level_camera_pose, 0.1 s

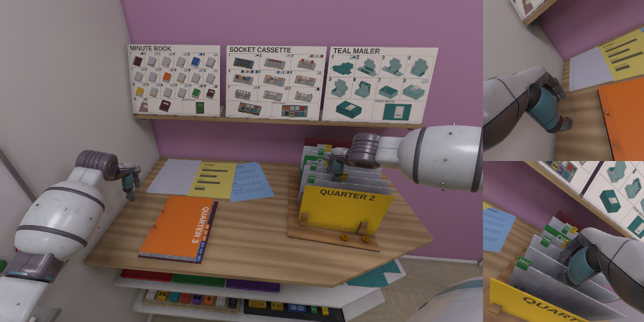R 359 518 665, 3 99 14, 20 -14 97, 14, tips 21 41 154, 34 76 154, 9 75 154. L -430 577 648, -1 100 6, 25 6 -97, 52, tips 21 -22 153, 30 -94 154, 6 -94 154. Base. Head -26 34. Camera 734, 0 56 83, 100 0 0
R590630416503599514520486597014t500500500i500500500m500500500 L393644412499600506525506403052t500500500i500500500m500500500 B500500500 E500500

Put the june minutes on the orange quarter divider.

Rm499500500
